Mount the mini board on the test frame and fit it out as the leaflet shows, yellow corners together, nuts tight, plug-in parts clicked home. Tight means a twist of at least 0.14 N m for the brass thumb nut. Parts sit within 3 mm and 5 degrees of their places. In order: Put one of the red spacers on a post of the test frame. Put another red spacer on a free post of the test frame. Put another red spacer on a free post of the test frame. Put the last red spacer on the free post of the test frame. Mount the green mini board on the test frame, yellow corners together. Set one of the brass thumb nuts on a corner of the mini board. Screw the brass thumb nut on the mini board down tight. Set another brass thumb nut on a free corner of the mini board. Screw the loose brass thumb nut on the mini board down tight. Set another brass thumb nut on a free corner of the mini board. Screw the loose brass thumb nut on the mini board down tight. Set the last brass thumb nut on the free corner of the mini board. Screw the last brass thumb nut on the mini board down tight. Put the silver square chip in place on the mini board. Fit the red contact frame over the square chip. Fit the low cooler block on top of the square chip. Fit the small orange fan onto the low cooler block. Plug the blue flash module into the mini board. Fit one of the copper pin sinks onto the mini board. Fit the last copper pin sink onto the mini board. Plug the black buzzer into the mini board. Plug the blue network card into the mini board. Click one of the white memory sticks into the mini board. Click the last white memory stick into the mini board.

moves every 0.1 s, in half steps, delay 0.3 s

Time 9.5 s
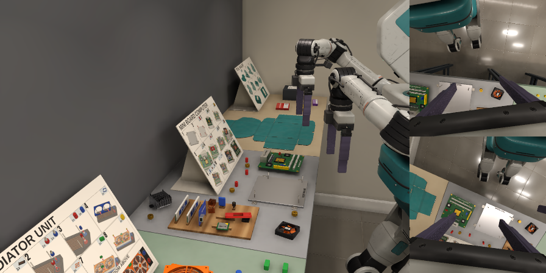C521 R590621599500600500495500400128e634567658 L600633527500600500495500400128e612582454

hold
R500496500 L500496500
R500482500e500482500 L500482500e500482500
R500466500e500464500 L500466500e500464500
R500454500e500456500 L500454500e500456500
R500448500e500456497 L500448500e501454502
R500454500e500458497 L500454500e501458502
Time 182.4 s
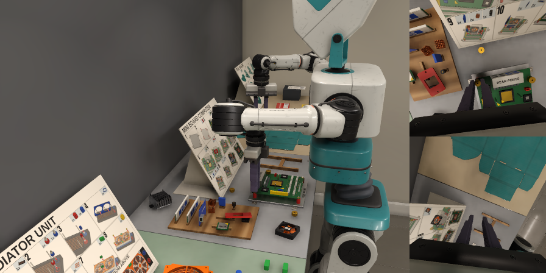C521 R558643653500600500600500491026e623584690 L540672557501600500536500593018e514582490

L500500500500498500509
hold
hold
hold
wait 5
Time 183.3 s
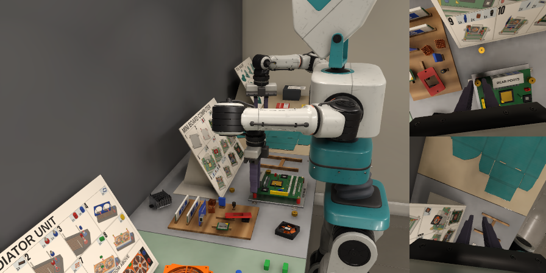C521 R558643653500600500600500491026e623584690 L540672557501600500535500594027e514582490

L500500500500500500474
hold
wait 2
L500500500500508500500
L500500500500536500500
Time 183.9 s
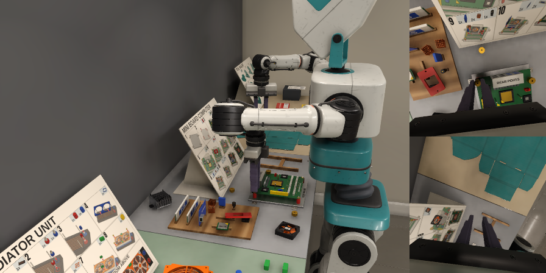C521 R558643653500600500600500491026e623584690 L540672557501600500535500594018e514582490

L500500500500564500500
L500500500500578500500
L500500500500574500500e500490503
L500500500500544500500
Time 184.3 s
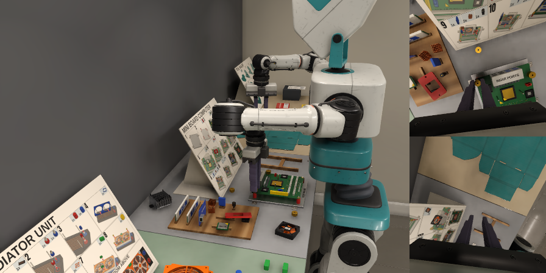C521 R558643653500600500600500491026e623584690 L540672557501600500557500582018e514582490

L500500500500516500500
hold
hold
L500500500500504500510
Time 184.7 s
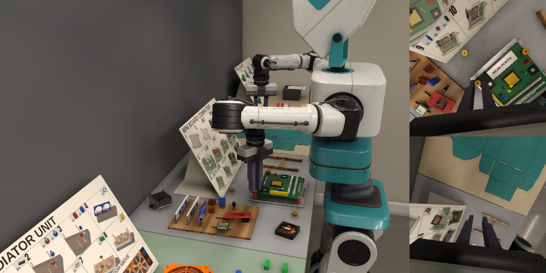C521 R558643653500600500600500491026e623584690 L540672557500600500580500559018e514581491

L500500500500504500508
hold
hold
hold
hold
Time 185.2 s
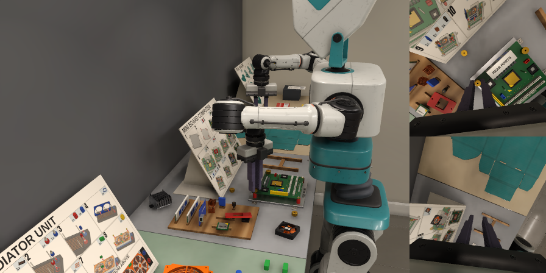C521 R558643653500600500600500491026e623584690 L540672557500600499581500558028e514581491

hold
hold
hold
L500478500
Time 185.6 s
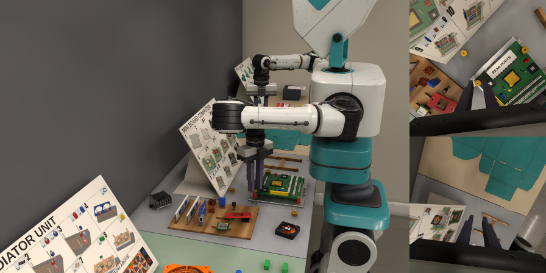C521 R558643653500600500600500491026e623584690 L540672557500600499582500558026e514581491

L497458503501498502512
L486454512502488506500
L471458522504478510500
L461474528509466516500
L458490531514456522500
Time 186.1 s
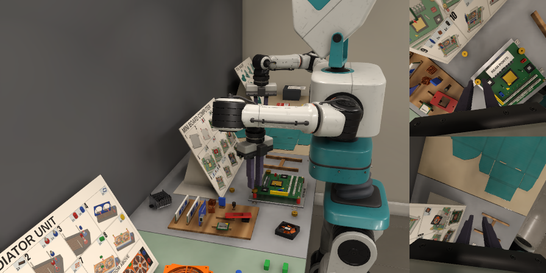C521 R558643653500600500600500491026e623584690 L540666557499600500581501559026e514577490

L458500531515452524500
L458502531517452522500e501496528
L461508531520456520500e501498526
L462514530519462518500e498512525
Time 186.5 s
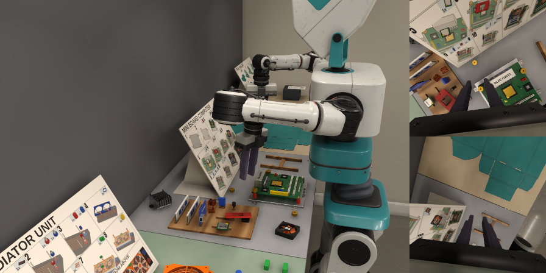C521 R558643653500600500600500491026e623584690 L530661564482598506556505582038e515574493

L469530522512478511500e497524521
L479546515
L491542508500498500500
L497530503500500500500
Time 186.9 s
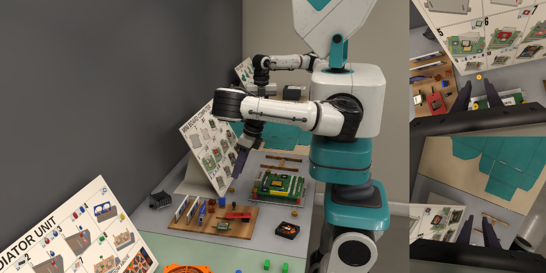C521 R558643653500600500600500491026e623584690 L522665571468594511532500595038e514576499

L500514500
L500504500
hold
hold
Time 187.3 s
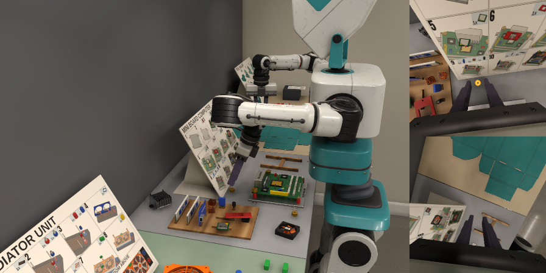C521 R558643654500600500600500491026e623584690 L521672572468594511532500595038e514581500

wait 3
L500516497
L500532497
L499536498
L500530500
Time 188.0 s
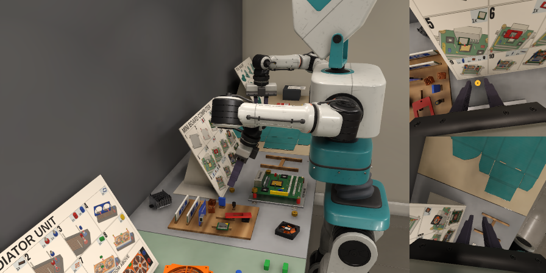C521 R558643653500600500600500491026e623584690 L521673571468594511532500595038e514582501

L500516500
L500504500498500501500
hold
L500500500500500500500
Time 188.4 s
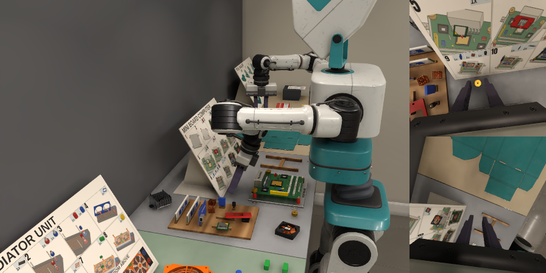C521 R558643653500600500600500491026e623584690 L521680571468594511532500595038e513586501

L500500500500500500462
hold
L501500502502500499500
hold
hold
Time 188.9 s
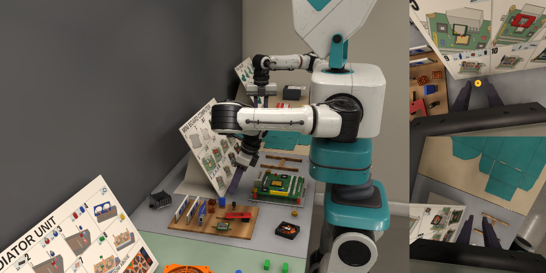C521 R558643653500600500600500491026e623584690 L521680571467594510532500595038e513586502

hold
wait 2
L500478500
L501452502
L511436506502494499500
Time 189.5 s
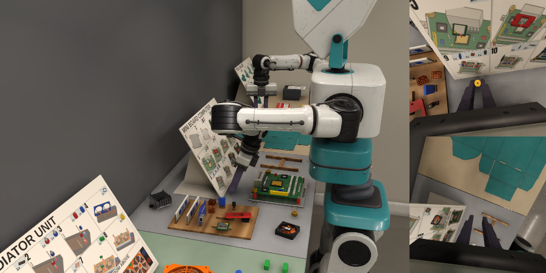C521 R558643653500600500600500491026e623584690 L521680571468594511532499595018e513586502

L522432513503484495500
L527448516509460489500
L529468515515436484500
L530480514516426481500e499506514
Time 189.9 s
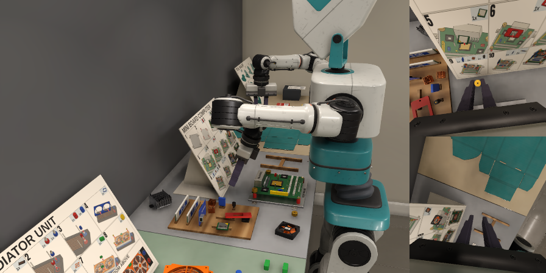C521 R558643653500600500600500491026e623584690 L522669572468594511528498596018e514579501

L530482516514426480500e501504520
L531484518513424481500e500508518
L532484515511422482500e501508520
L532484515510422484500e503502521
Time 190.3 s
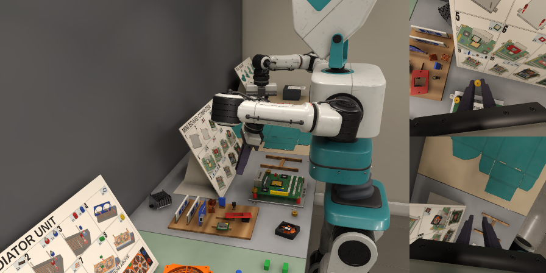C521 R558643653500600500600500491026e623584690 L530661576477597507473486595018e514579505

L530482516510422484500
L530482516508422485500
L532482515505422485500
L533482517503422485500
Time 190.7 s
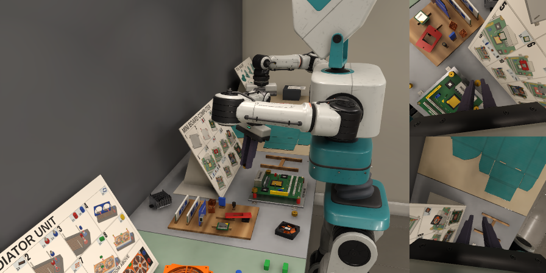C521 R558643653500600500600500491026e623584690 L537657580486599504423487562018e515581509

L530482516501422486500
L530482516497422487500e507490526
L532482515497422487500
L533482517495420488500
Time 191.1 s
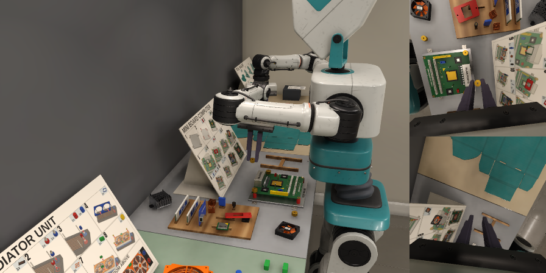C521 R558643653500600500600500491026e623584690 L543654583495600502401494514018e515582514

L532482515494420490500
L530482516491422489500
L530482516491424489500
L529482515489428491500e509484519
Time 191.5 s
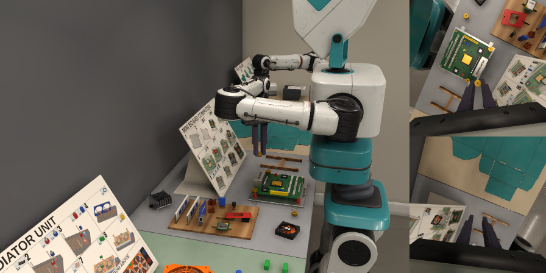C521 R558643653500600500600500491026e623584690 L550650587504600498411503455018e517580520

L527484513489434494500
L525486513490450495500
L520488511495468497500
L511492506497484497500
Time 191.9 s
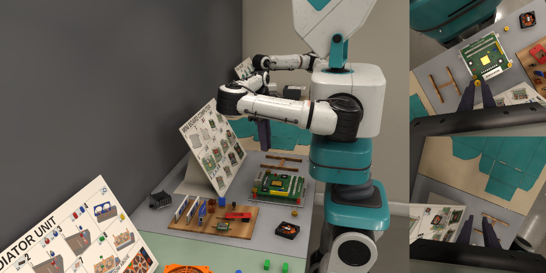C521 R558643653500600500600500491026e623584690 L557645590514599495455502411018e519577525

hold
L500500500500500500500
hold
B499500500
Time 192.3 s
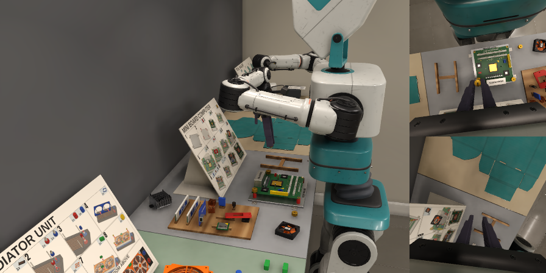C521 R558643653500600500600500491026e623584690 L560643592517598494469500405018e520576526

B491500500
B476500499
B461500499
B452500499
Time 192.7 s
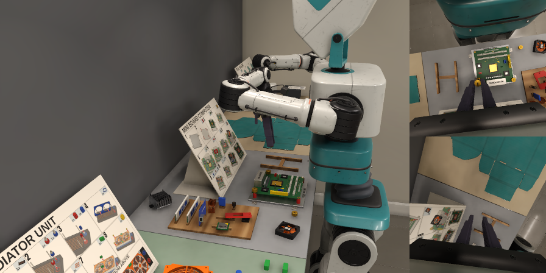C521 R558643653500600500600500491026e624584689 L560644592517598494469500405018e521576526

B450500499
B456500498
B468500499
B484500500
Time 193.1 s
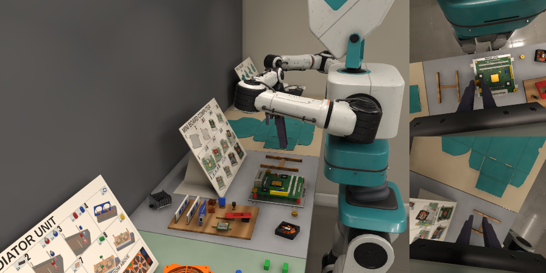C521 R575643648500600500600500491026e643584683 L577643587516598494468500405018e540576520

hold
hold
hold
hold
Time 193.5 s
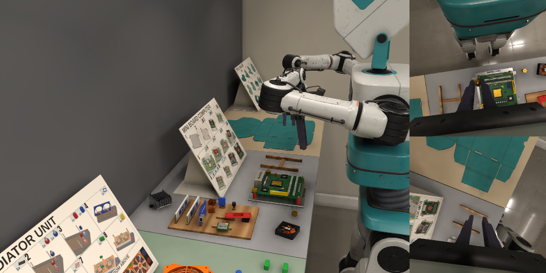C521 R588643644500600500600500491026e653584680 L589643583516599494468500405018e548576518

hold
L500500500
hold
hold
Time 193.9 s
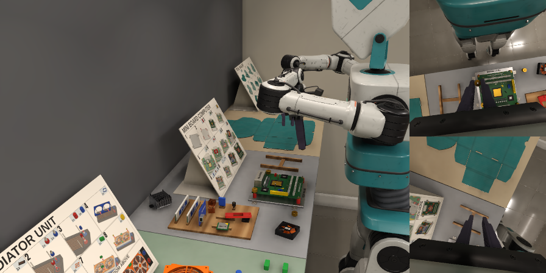C521 R586643645500600500600500491026e652584680 L588643583517598494468500405018e548576518

L502520499499500496500
L503544497496500490500
L505564496494500481500
L505572496493500480500
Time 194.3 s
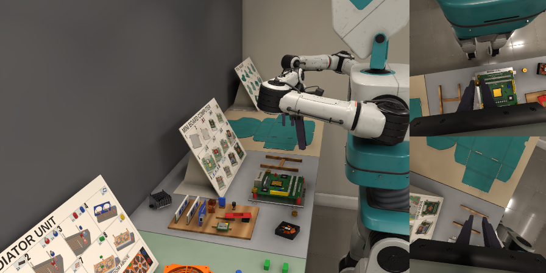C521 R587643645500600500600500491026e652584680 L588645583518598494468500405018e548577518

L505570496494500484500
L503560497498500491500
L500546500
L498532501
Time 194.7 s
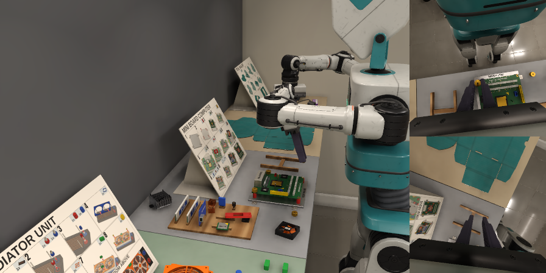C521 R586643645500600500600500491026e652584680 L589660582531594489468499405018e547590518

hold
L500504500
L500500500
hold
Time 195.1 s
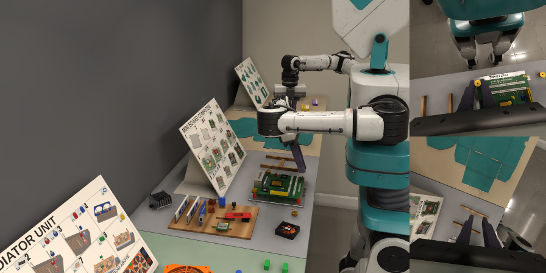C521 R586643645500600500600500491026e652584680 L589667582532594489468500405018e547595518

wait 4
L500502500
L500504500
L500508500499498498500
L500510500
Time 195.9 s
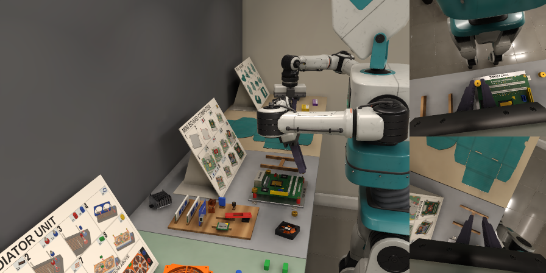C521 R586643645500600500600500491026e652584680 L589668582532594489468500405018e547595518

L500510500500500500500
L500510500
L500512500e500498500
L500512500
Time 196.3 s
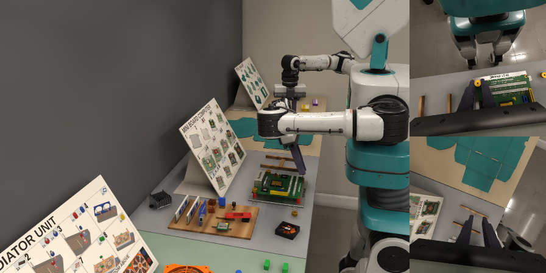C521 R586643645500600500600500491026e652584680 L589670582532594489469499405018e547596518

L500508500
L500510500
L500500500
hold
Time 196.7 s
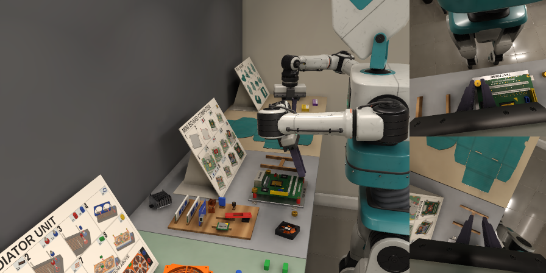C521 R586643645500600500600500491026e652584680 L589672582532594489468500405018e547596518

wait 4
L500500500498498501514
hold
hold
hold
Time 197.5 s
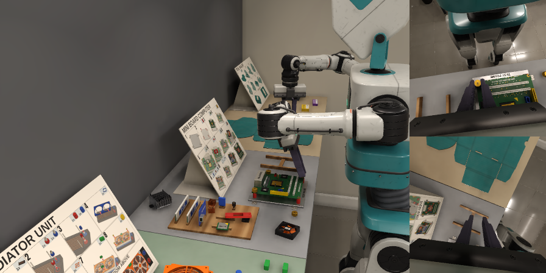C521 R586643645500600500600500491026e652584680 L589672582532594489468500405018e547596518

L500498500500494503500
L500490500499484511500
L500486500499472520500
L500492500498462525500
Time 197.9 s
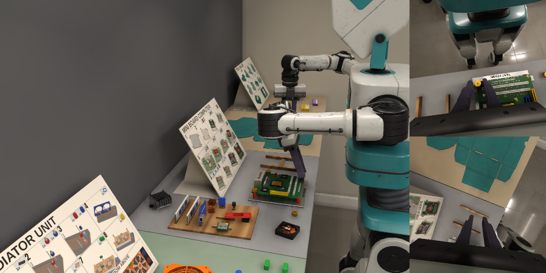C521 R586643645500600500600500491026e652584680 L589672582532594489469499405032e547596518

L500498500501458528500
L498500501502456530500
L497504500504458526500
L500510500504466520500
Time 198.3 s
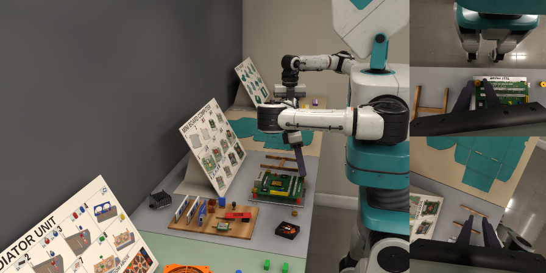C521 R586643645500600500600500491026e652584680 L589670582516599495497495400032e547589519

L502514499503478513500e509488516
L503508500502490506500
hold
L500500500
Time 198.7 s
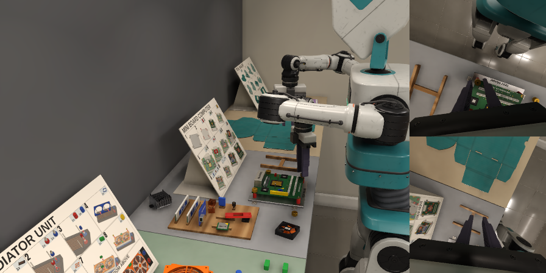C521 R586643645500600500600500491026e652584680 L589672582500600500522499403032e549584522

hold
L500500500500500500482
hold
hold
hold
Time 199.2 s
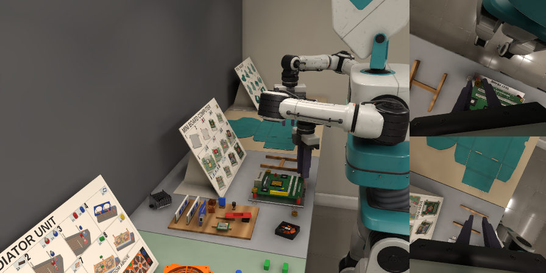C521 R586643645500600500600500491026e652584680 L589672582500600500524500403032e549584522

hold
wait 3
L500500500499550498500
L500500500499598498500
L500500500500614500500e500496500
